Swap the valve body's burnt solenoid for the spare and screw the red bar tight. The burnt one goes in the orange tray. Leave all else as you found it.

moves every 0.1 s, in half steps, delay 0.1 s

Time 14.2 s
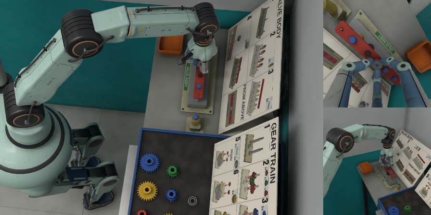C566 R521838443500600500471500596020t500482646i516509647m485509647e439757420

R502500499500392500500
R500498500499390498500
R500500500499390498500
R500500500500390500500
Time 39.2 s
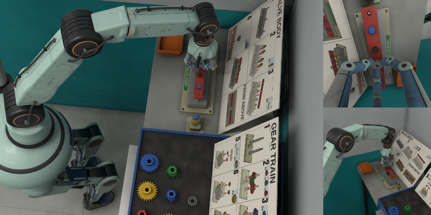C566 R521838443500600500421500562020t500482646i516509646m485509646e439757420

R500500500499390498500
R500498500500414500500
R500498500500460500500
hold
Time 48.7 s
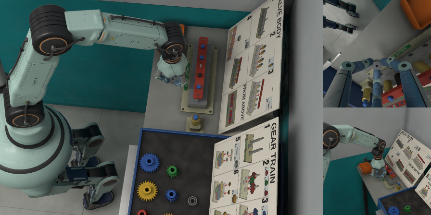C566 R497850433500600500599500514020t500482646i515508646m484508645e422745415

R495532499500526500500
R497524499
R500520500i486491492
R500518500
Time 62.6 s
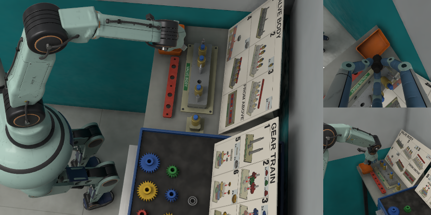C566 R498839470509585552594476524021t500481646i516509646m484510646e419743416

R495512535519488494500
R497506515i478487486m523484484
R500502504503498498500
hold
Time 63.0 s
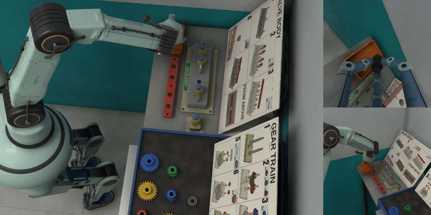C566 R496841478507577564590468529021t500481646i516509646m483510646e422745417

R500498500
hold
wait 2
R498512501
R497524499
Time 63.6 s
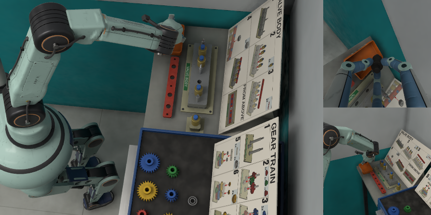C566 R496841479507576564590467529021t500481646i516509646m483510646e422745417

R496532500
R496534500
R497530499
R499522498
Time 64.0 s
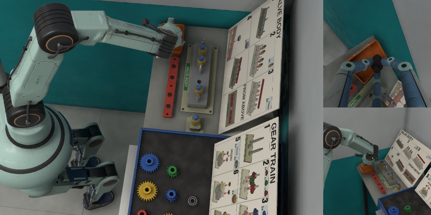C566 R495848479507576564590467529021t500481646i516509646m483510646e424747418

R499516498
R500514500
R500510500
hold
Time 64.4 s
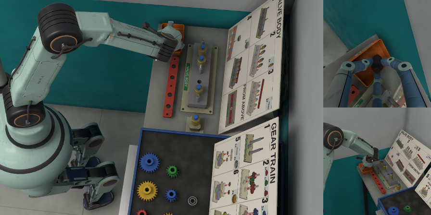C566 R495852479507576564590467529021t500481646i516509646m483510646e427748419

hold
hold
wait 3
R498502501
hold
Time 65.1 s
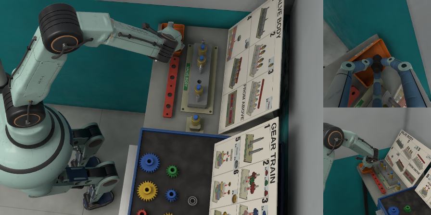C566 R495853479507576564590467529021t500481646i516509646m483510646e427748419

hold
hold
R500502500498498501500t500510495i489493494m512491493
Rt500499500i499500500m501500500
Rt500498500i502501500m498501500
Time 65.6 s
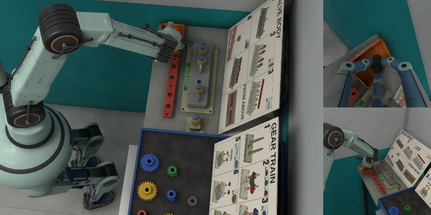C566 R495853479507576564590467529022t500481646i516509646m483510646e427748419

R501500502t500497500i503502500m497502500
Rt500491499i509505500m492505499
Rt500490499i509505500m491505499
Rt500491500m493505500
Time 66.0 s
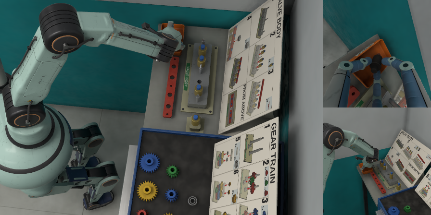C566 R495853479506577564590468530031t500475647i519511646m479512647e427748419

Rt500498500m497502500
R500490496i501501501m500500501
R499474489t500502500m501499500
R498458480
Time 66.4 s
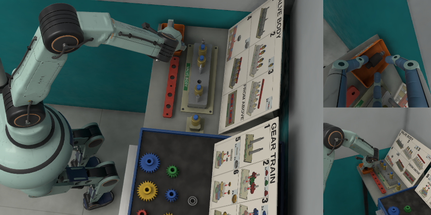C566 R495852478507577564590468530046t500469646i526515646m473516646e427748418

R498446471
R503446464496506500500
R508456457490516499500
R513462446482524496500
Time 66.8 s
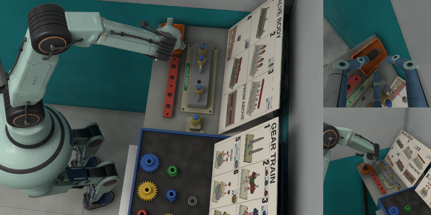C566 R495841472508577563590468528045t500470646i526515647m473515646e420744415

R519464432475532496500
R522464421470538496500
R523466420470540496500
R523470420469540494500
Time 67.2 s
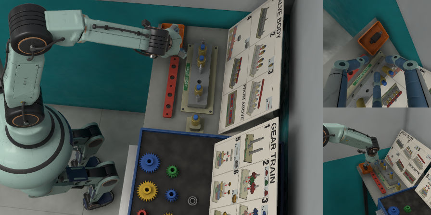C566 R499833457522586546594469512045t500470646i526515647m473515646e409739412

R524474422468540495500
R529478417469534499500
R532482411474524508500
R532490403480516518500
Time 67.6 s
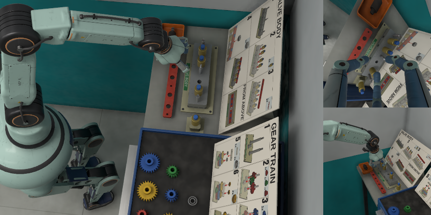C566 R504828439533593518594467493045t500470646i526515647m473515646e404738411

R533496401486508524500
R536502397488502528500
R537508396490500531500
R533520405491500528500
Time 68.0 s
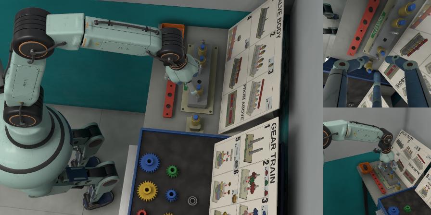C566 R511826417519598506598482489045t500470646i526515647m473515646e415741409

R527536422492500523500
R518544446494500517500
R508544474
R501532493
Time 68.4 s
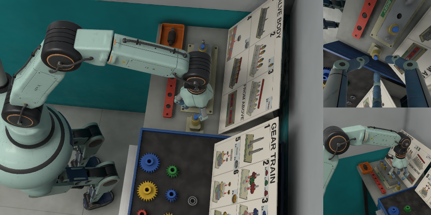C566 R516833399501600501599500490045t500470646i526515647m473515646e431749405

R500514500
hold
R500500500
hold
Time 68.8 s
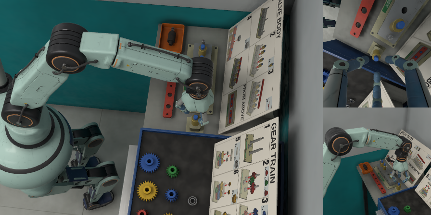C566 R516837399500600500599500490045t500470646i526515647m473515646e433750405

hold
hold
R499518498t500503500i498498499m503498500
R498538497t500504499i493496497m506497498
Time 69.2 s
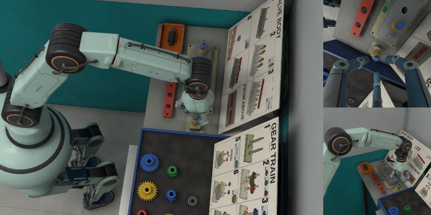C566 R516837398500600500599500490044t500470646i526515647m474515646e433750405

R499546498t500502500i498498500m502499500
R500542500t500506498i491495497m508496497
R500534500t500499501i502501501m499501501
R498526501t500506498i492496497m508495497
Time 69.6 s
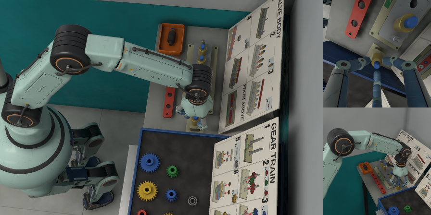C566 R516847398500600500599500490031t500475645i520511645m479512645e435752405

R498514501t500498501i504503502m496502502
R500504500t500498501
hold
hold
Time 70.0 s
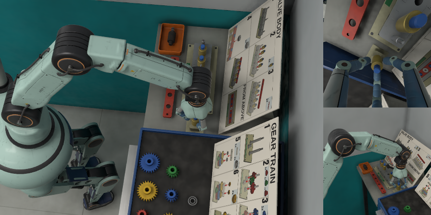C566 R516849398500600500599500490036t500474646i522513646m478513646e436752405

Rt500505500i496497500m504498500
Rt500505500i496497500
Rt500505500i496497500
Rt500505500i496497500m504497500
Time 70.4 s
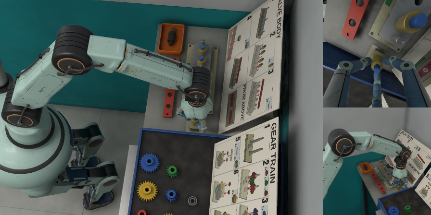C566 R516849398500600500599500490030t500477647i520511647m480512647e436752405

Rt500505500i496497500m504498500
Rt500501500i495497500m504498500
Rt500504498i495497498m504497498
Rt500511495i486492492m513492493
Rt500518491i478488486m521488487
Rt500520490i477487484m524487485
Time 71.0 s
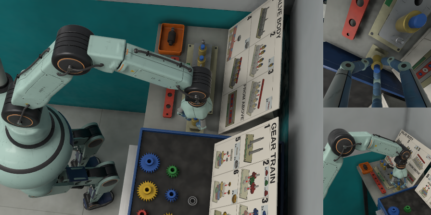C566 R516849398500600500599500490023t500480647i517509647m483510647e436752405

Ri478487485
R500490500
R500474500i478487486m523486486
R500458500
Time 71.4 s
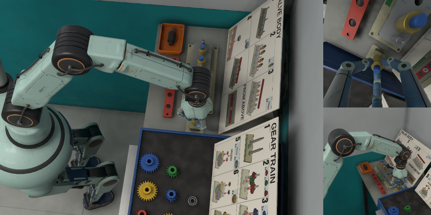C566 R516849398500600500599500490021t500481646i516509646m483510646e436752405

R500446500
R500430500
R500412500
R501412518
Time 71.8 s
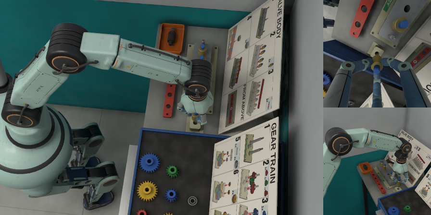C566 R516837398500600500599500490021t500481646i516509646m483510646e432750405

R503424546
R509450576
R510480595
R511498604
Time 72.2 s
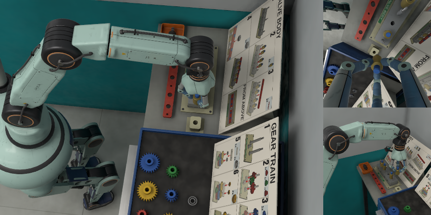C566 R517821408500600500599500490021t500481646i516509646m483510646e430749408

R509502605
R508512590
R507530565
R503546537
